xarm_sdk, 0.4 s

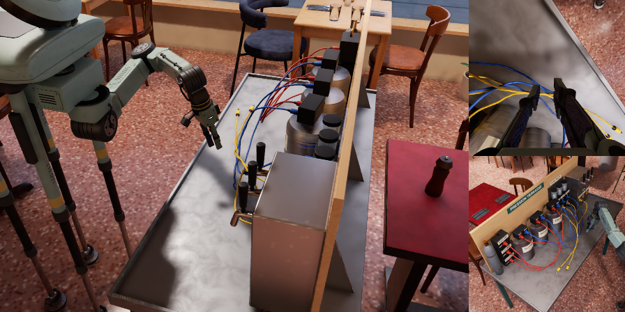R 579 149 107, 25 8 -97, -72 68 -13, 25. Base. Camera 978 -901 922, -24 75 -62, 95 30 0
arm.set_servo_cartesian([578.8, 148.7, 107.5, -172.3, 12.9, -131.4])
arm.set_gripper_position(175)
base.move(0.0, 0.0, 0.0)

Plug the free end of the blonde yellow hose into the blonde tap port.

arm.set_servo_cartesian([537.9, 263.4, 99.2, -178.4, 12.8, -114.1])
base.move(0.2, 0.0, 0.0)
